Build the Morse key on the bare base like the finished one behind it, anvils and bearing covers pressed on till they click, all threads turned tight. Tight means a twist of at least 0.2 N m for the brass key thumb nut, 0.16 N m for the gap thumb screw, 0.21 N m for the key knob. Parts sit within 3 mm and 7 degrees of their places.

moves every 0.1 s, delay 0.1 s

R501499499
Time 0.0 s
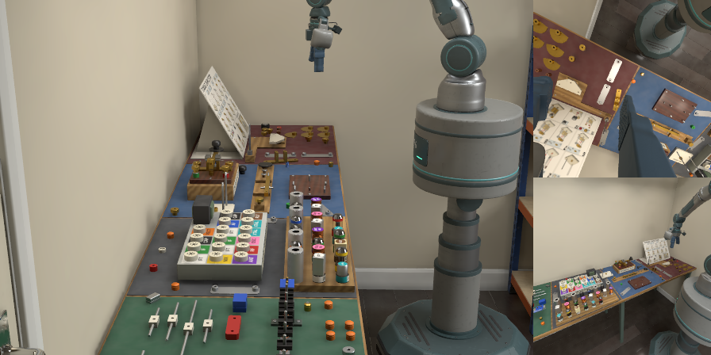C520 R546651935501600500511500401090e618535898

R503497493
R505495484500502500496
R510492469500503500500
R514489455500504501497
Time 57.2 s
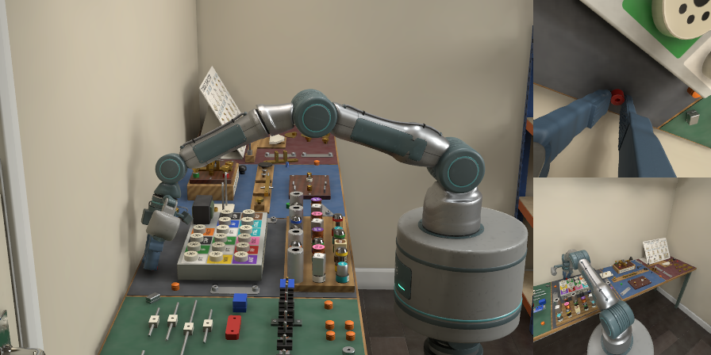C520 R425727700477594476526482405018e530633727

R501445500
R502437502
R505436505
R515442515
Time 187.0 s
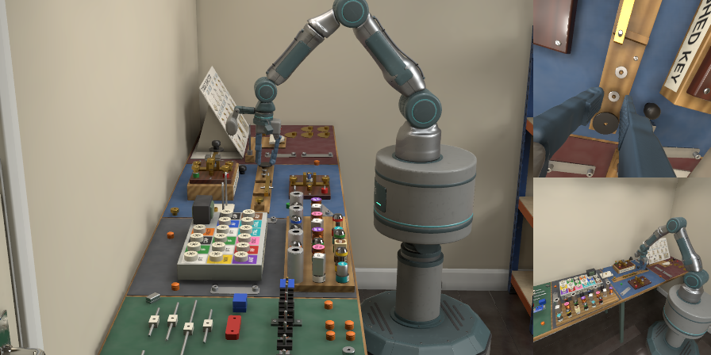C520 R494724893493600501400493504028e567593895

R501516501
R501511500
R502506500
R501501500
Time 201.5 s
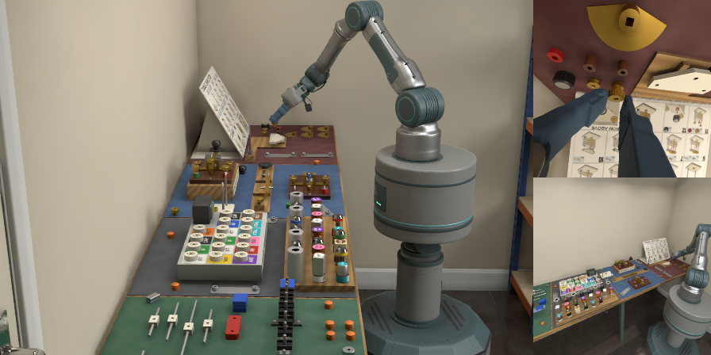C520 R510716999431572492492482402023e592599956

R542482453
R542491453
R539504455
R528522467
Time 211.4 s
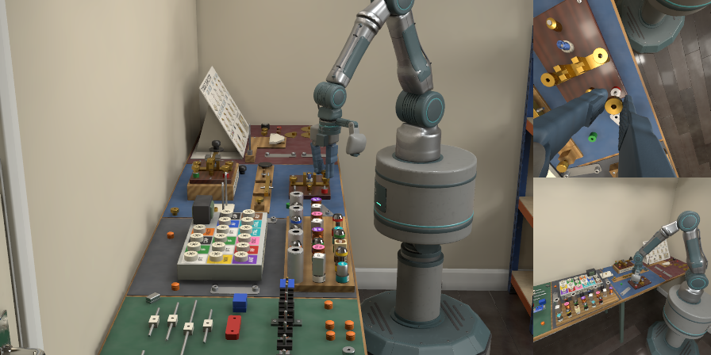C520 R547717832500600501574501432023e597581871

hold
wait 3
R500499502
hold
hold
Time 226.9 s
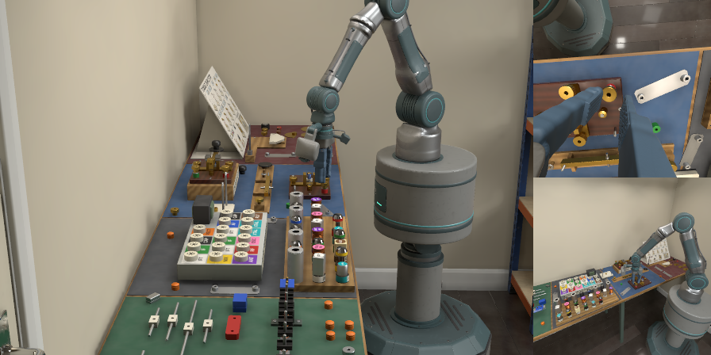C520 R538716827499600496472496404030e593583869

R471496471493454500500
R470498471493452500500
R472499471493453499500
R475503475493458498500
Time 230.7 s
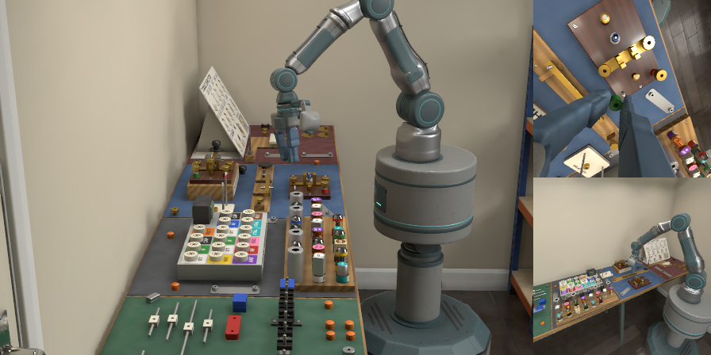C520 R520703845511598484563480425019e584584880

R504468551501502500500
R503479543501502500500
R502496527
R501510512
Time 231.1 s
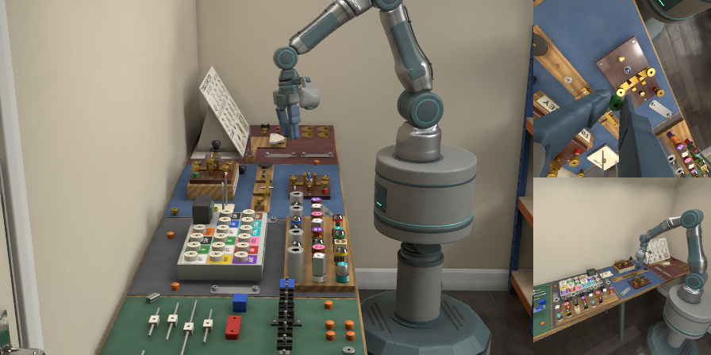C520 R522691864511598484560480423019e595579890

R500511502
hold
hold
hold
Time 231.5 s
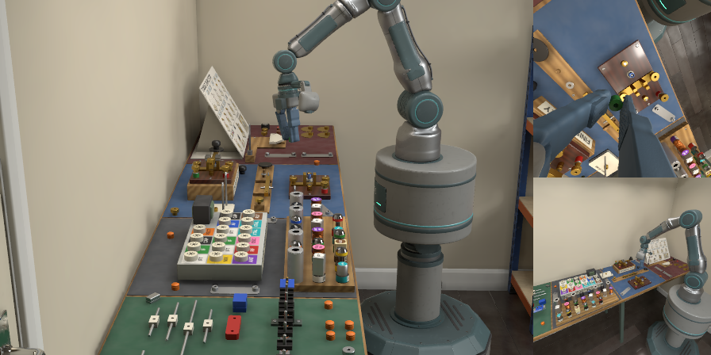C520 R522695865512598485560481422019e593579890

hold
B501505500
B502515500
B504527500
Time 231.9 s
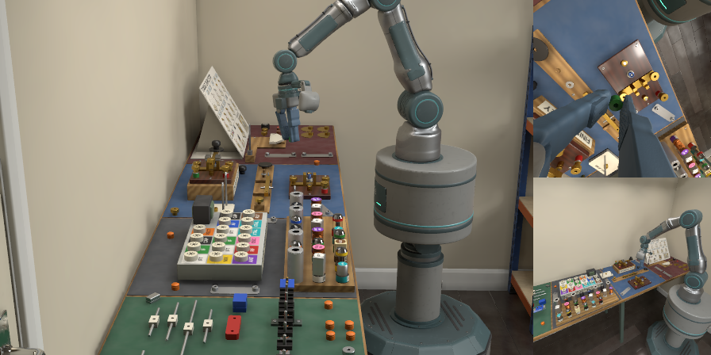C520 R522695865511598484560480422019e593579890

B505537500
B506545500
B507553500
B509560500
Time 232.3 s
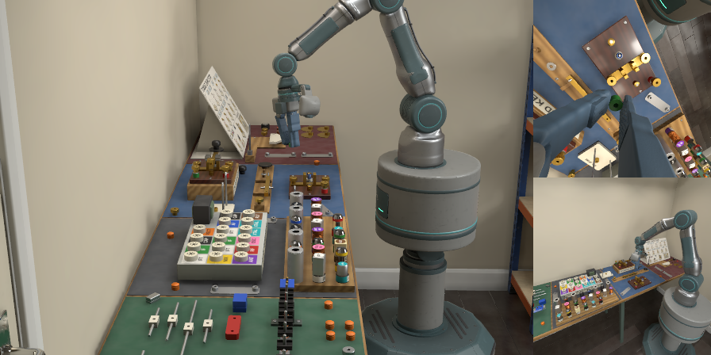C520 R521695848511598484560481422019e593579875

B510565501
B510568501
B510569500
B510568500
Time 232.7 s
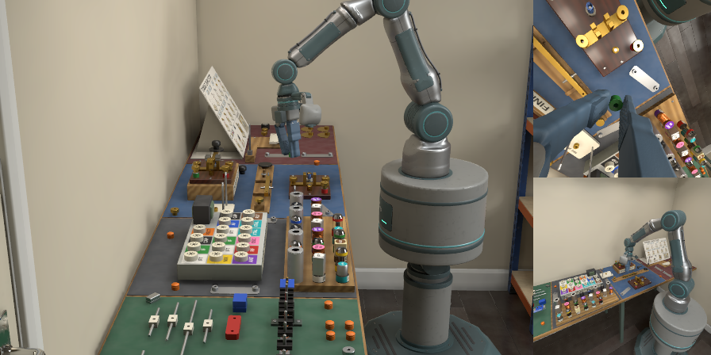C520 R520695816512598484560481422019e591579841

B509566500
R501499501 B508562500
B508556500
B507548501
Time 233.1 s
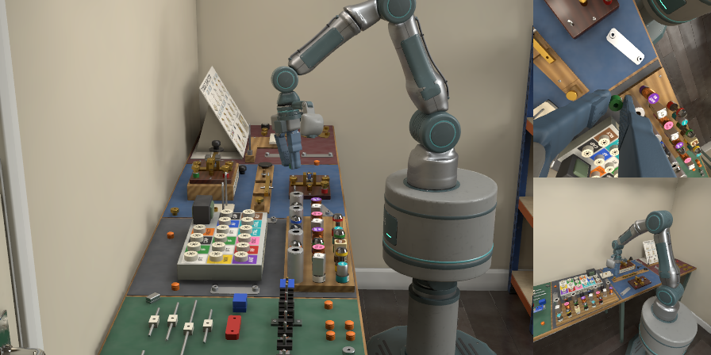C520 R519695792511598485560481422019e591579820

B506539501
B504529500
B502518500
B501508500
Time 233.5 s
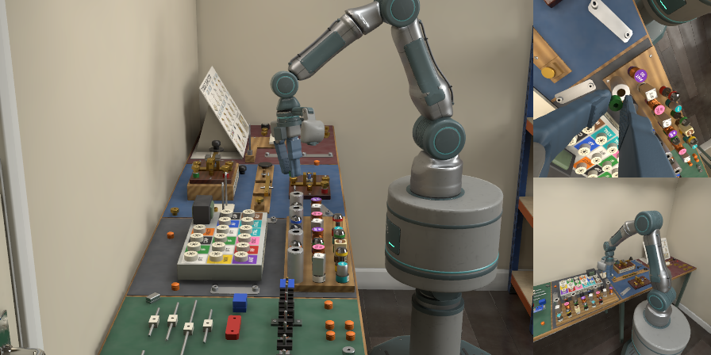C520 R519695777512598485560481422019e590579803

hold
hold
hold
hold
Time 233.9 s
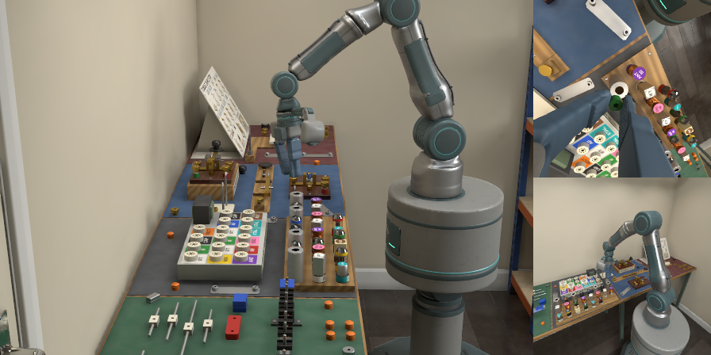C520 R519695776512598484560481423019e590579801

R501503511
R502507523
R503513540
R504518553
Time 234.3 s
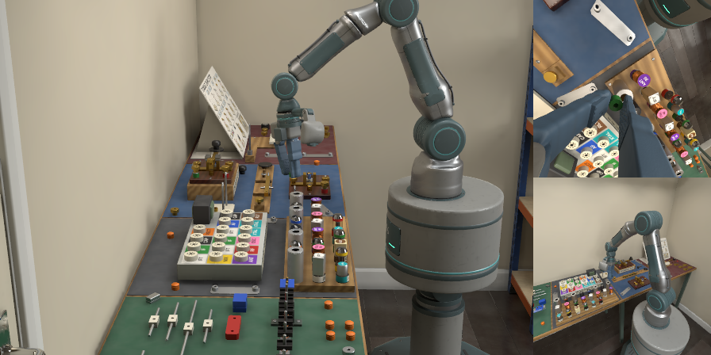C520 R519698785512598484560480423019e589579804

R504522562
R505523564
R505523565502500500500
R505523564
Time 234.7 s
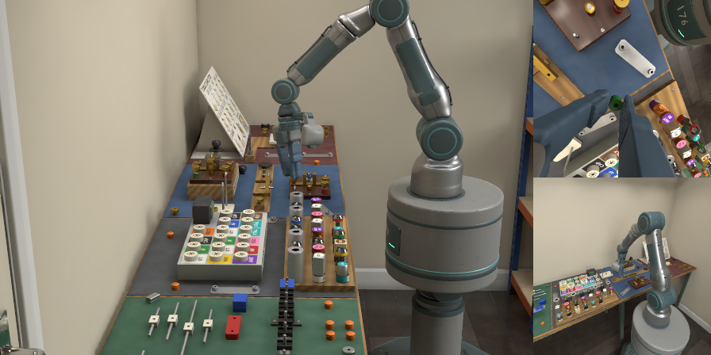C520 R521708811512598483560480423019e585581813

R504521559
R504519550
R503517533
R501515516
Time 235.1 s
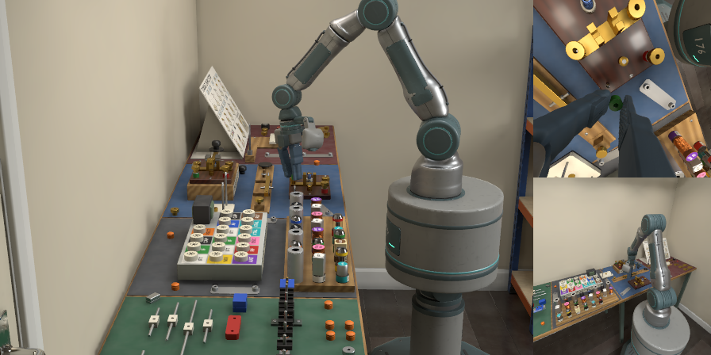C520 R523717832512598484560480423019e579585822

R501509505
hold
R501499499
hold
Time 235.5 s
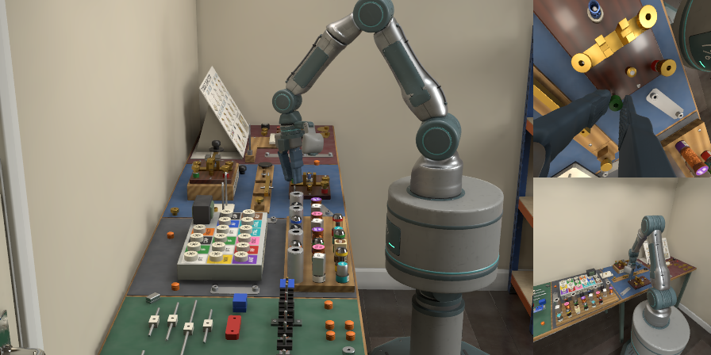C520 R523719833512598485560481422019e578586823

hold
hold
R501499498
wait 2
R501498499
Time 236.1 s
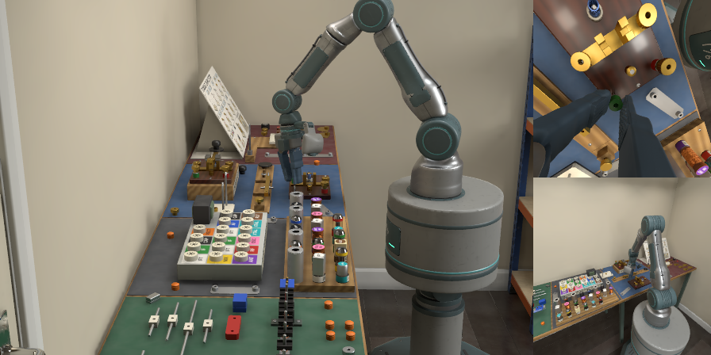C520 R523719833512598485560481422019e578586823

hold
hold
R501500499500501500500
R502501499
R502503499
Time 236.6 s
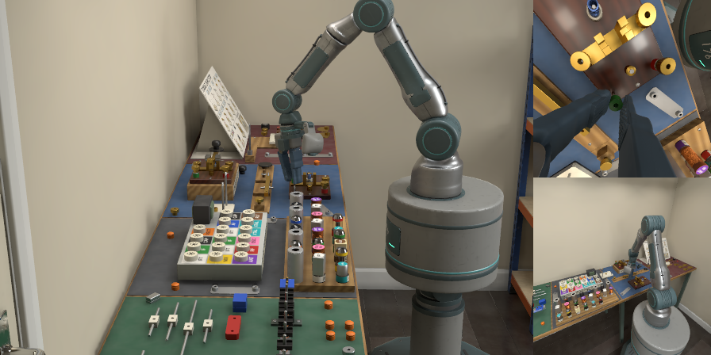C520 R523720832512598485560481422019e578586823

R501504499
R501505499
R501505499
R501504499
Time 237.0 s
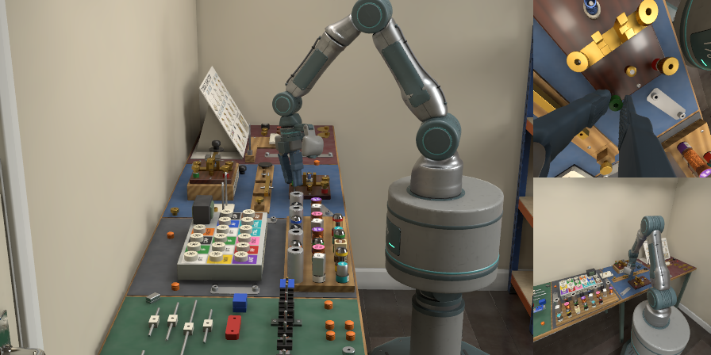C520 R523722832512598485559481422019e576587823

R501505499
R501506499
R501505499
R501505499
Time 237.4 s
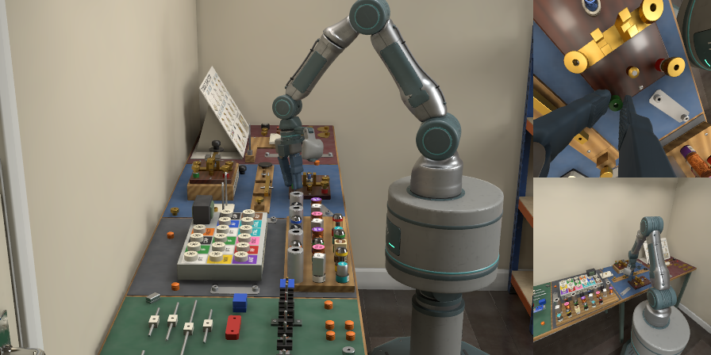C520 R523724832512598485559481422019e575588824

R501505499
R501505499
R502503499
hold
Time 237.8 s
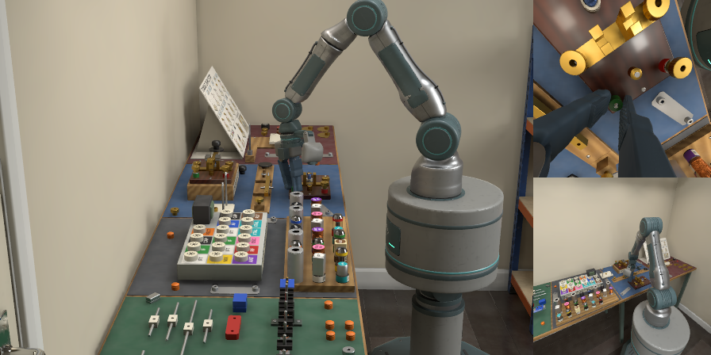C520 R523727832512598485559481422019e573589824

hold
R501499499501500500510
R501499499501500500507
hold
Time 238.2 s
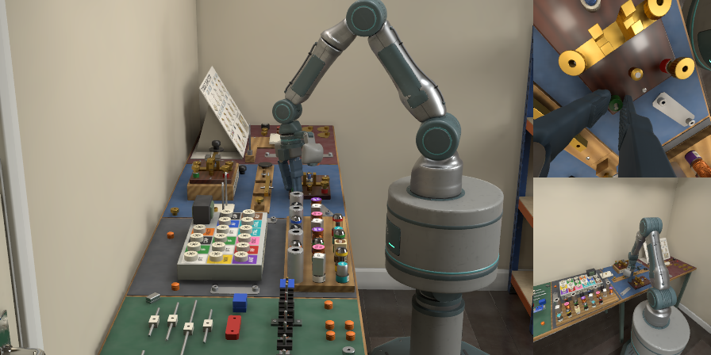C520 R523727832512598486560481422027e573589824

R501499499
hold
R502498499
R502497498
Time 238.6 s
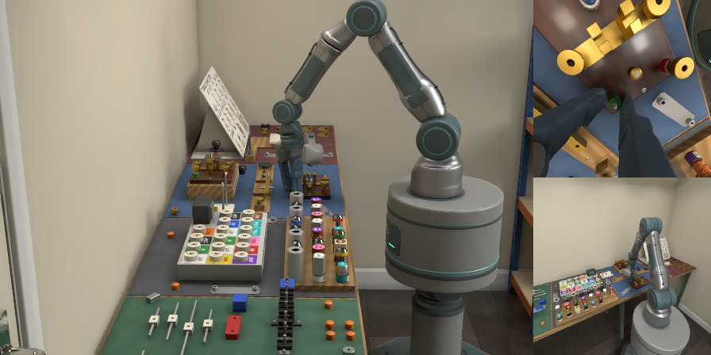C520 R523727832512598485560481422026e573589824

R501488499
R499478502500498500500
R493474518501490501500
R485478536502481502503
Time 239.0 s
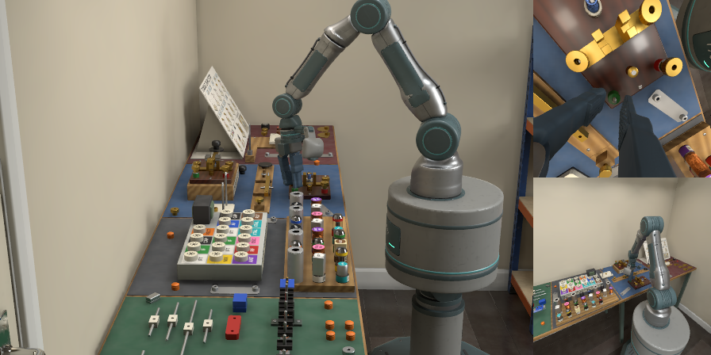C520 R522720835512598487564482425026e577586824

R476486552502474503503
R472494560503470503500
R471499563503468504500
R471500562503467505500
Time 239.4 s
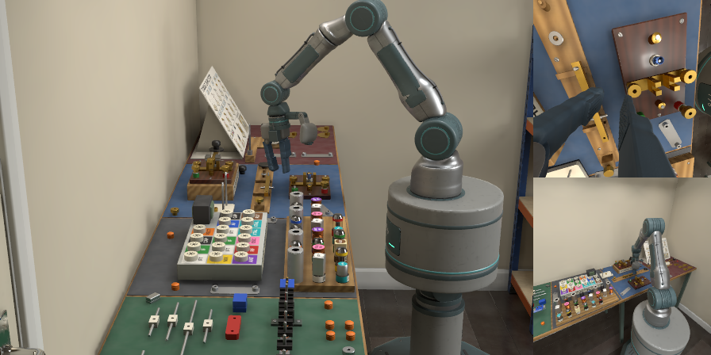C520 R511717859511599494590487458029e572592832

R474500557503470504500
R477501548502475504500
R484506532502483503500
R493511516501491502500
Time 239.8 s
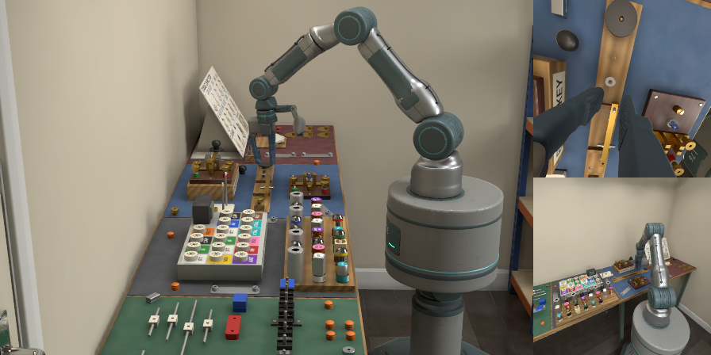C520 R502718879507600498599492492029e566599841

R498509504
hold
hold
hold
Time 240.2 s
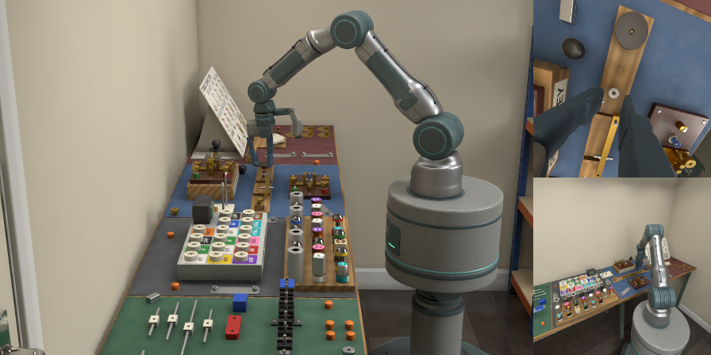C520 R501721880507600499600493495029e565600842

R501505501501499500500
R500512501
R500517501
R501518500
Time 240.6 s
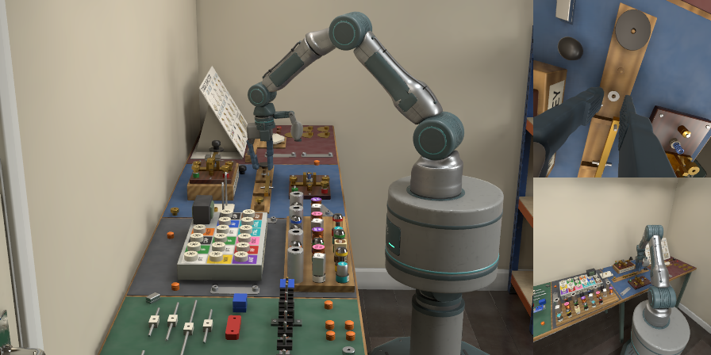C520 R501724881507600500600493496029e564602843

R501515500
R501511499
R501505500
hold
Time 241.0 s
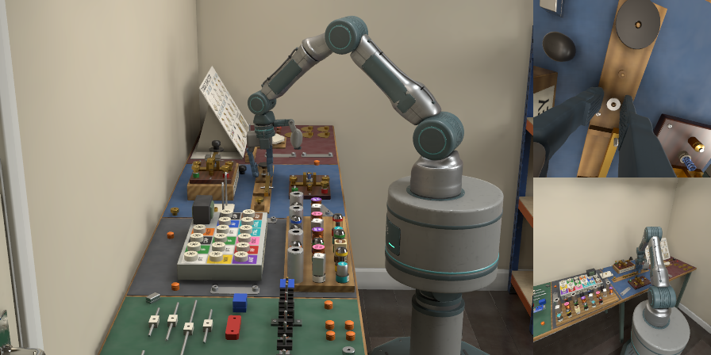C520 R501731881507600500600493496029e561605845

hold
R500499499
R498499499501500500492
hold
hold
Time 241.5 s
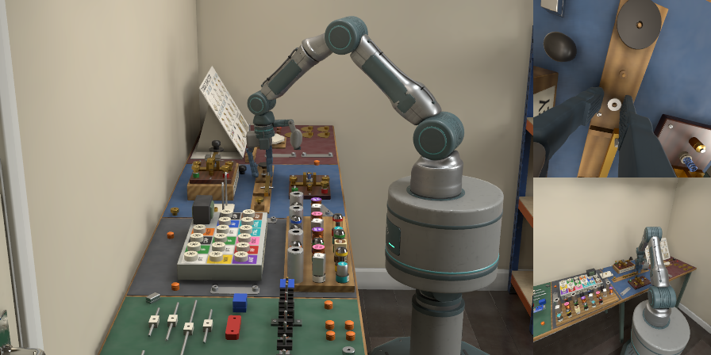C520 R500731881507600500600493496028e561605844

hold
R500499500
R500499500500500501496
hold
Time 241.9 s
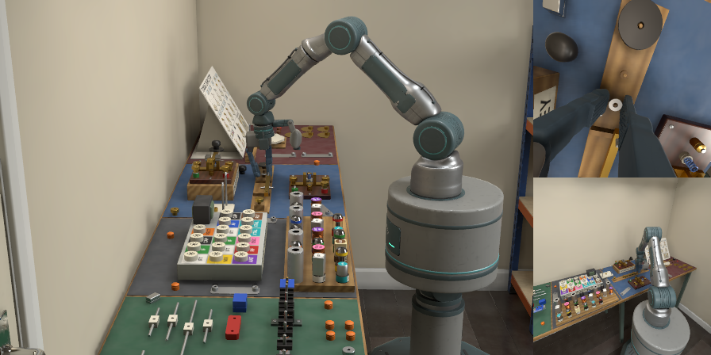C520 R500731881507600500600493496019e561605844

hold
hold
R501499499500500500494
hold
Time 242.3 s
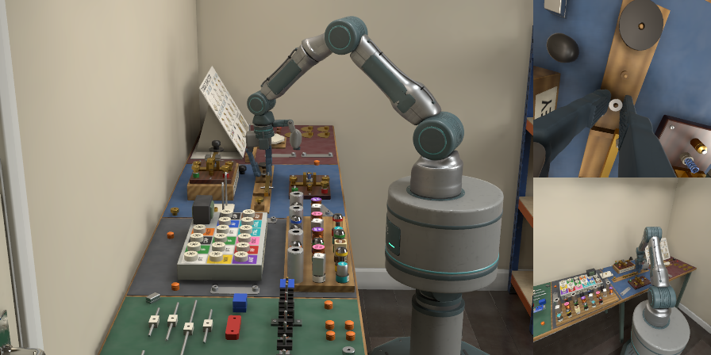C520 R500731881506600500600494496019e561605844

hold
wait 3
R502490499
R503480496
R509470485500500499500
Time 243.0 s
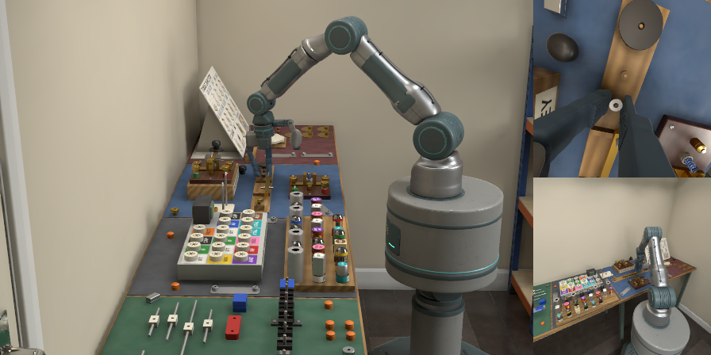C520 R500728881506600500600494496018e562603843

R515468472500500497500
R523474458500500496500
R528482450500500495500
R530487446499500495500
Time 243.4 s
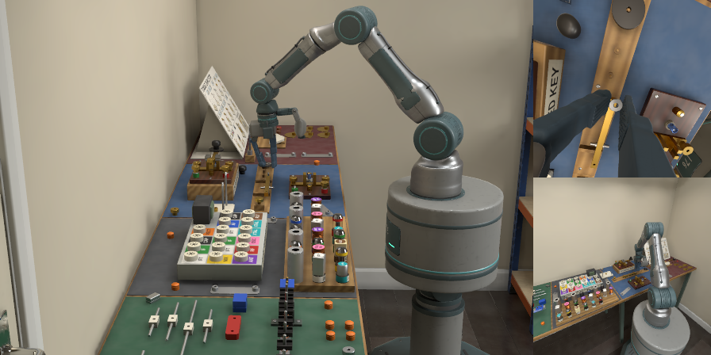C520 R507717868510599501599490496018e570593833

R530487446499500495500
R530488446499500495500
R529492448499500495500
R523506458499500495500
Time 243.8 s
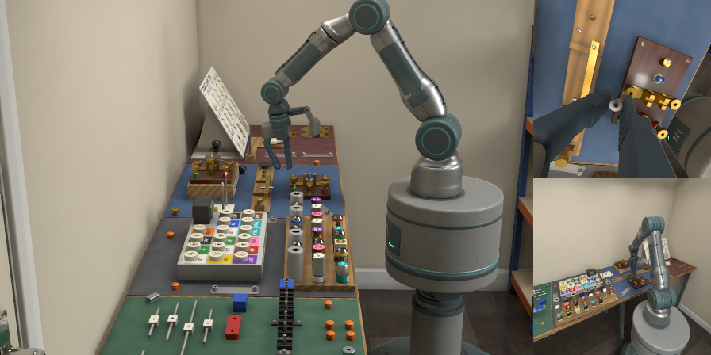C520 R517713848516599501599484496018e576587824

R516520470
R508523484
R504517494
R501508500
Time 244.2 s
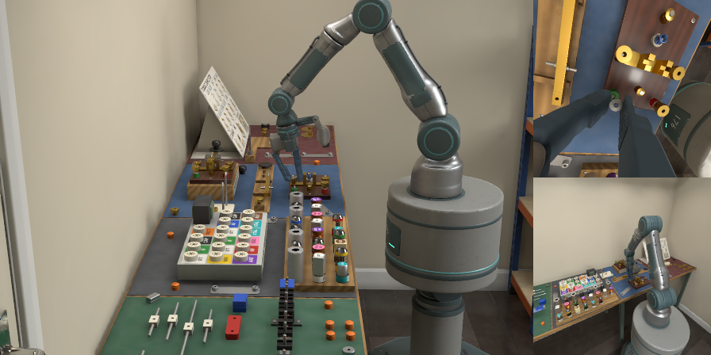C520 R524719835520598500598480496018e576586820

R501502500
hold
R501499499
hold
R501502499499501499500
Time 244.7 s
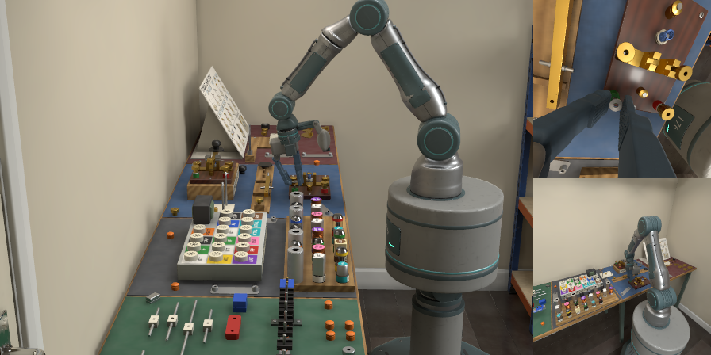C520 R524721835520598500598480496018e574587820

R501504499
R501505500
R501504500
R501504499
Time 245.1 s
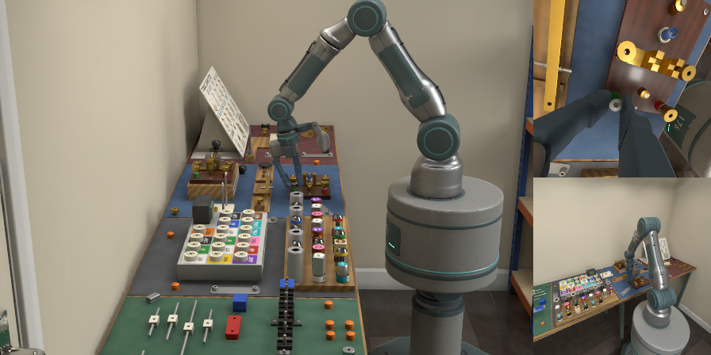C520 R524723835521598499598479495018e573588821

R501503499
R501503499
R501503500
R501503500
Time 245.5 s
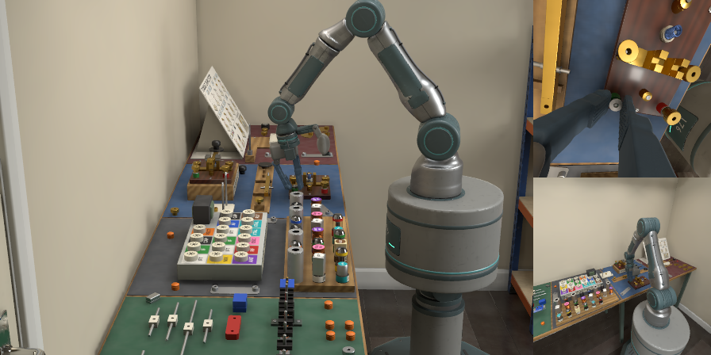C520 R524725835521598499598479495018e572589821

hold
hold
R501500499
hold
